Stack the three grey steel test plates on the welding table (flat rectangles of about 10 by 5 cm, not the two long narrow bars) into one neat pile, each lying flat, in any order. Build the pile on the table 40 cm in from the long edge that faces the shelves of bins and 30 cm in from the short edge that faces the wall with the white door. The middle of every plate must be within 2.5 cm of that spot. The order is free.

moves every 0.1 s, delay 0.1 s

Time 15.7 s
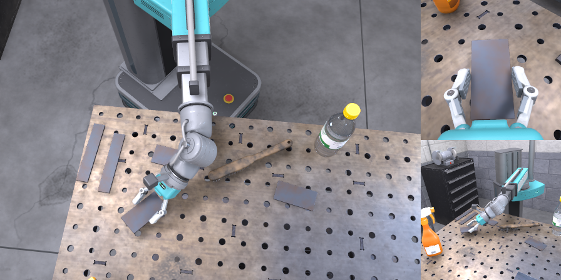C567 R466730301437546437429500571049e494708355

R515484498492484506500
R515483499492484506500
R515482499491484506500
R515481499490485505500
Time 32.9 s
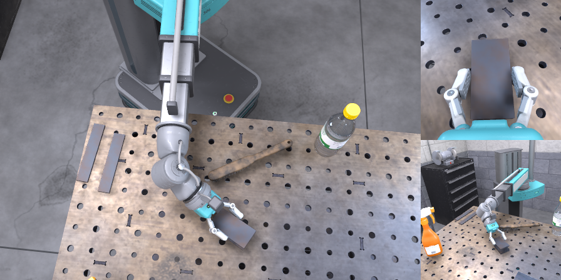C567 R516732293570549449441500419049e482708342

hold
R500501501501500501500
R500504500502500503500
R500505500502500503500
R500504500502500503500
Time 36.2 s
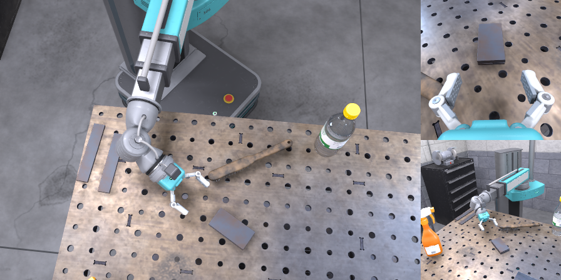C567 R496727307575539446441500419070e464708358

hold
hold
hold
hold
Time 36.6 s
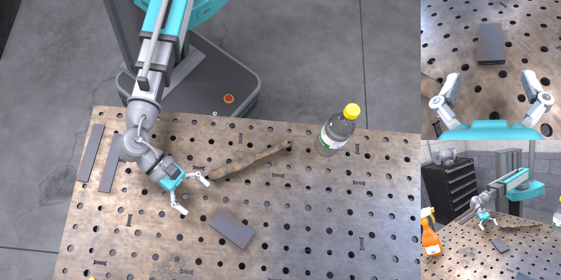C567 R496727307575539446441500419070e464708358

hold
hold
hold
hold
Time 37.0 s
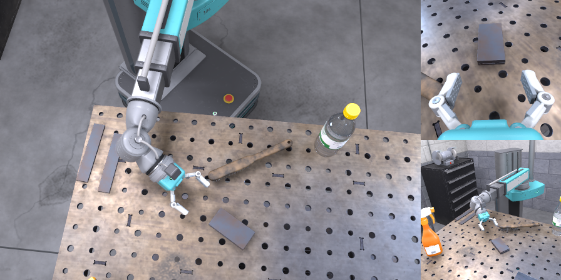C567 R496727307575539446441500419070e464708358

done
